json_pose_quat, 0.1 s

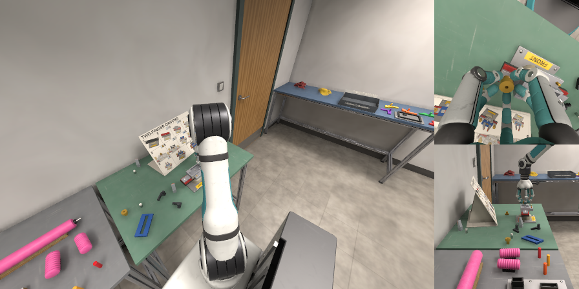R 448 -358 111, 0 0 -100, 57 82 0, 32, tips 0 -25 147, 23 -8 147, 14 19 146, -14 20 147, -23 -7 146. Base. Camera -7 116 771, 47 -62 -63, -80 -60 0
{"arm": {"position": [0.448, -0.358, 0.111], "rotation": [0.001, -0.296, -0.955, -0.002], "gripper": 0.032, "thumb": [0.000, -0.025, 0.147], "index": [0.023, -0.008, 0.147], "middle": [0.014, 0.019, 0.146], "ring": [-0.014, 0.020, 0.147], "little": [-0.023, -0.007, 0.146]}, "base": [0.000, 0.000, 0.000]}

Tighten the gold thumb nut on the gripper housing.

{"arm": {"position": [0.448, -0.359, 0.111], "rotation": [0.001, -0.241, -0.970, -0.002], "thumb": [0.000, -0.024, 0.147]}}
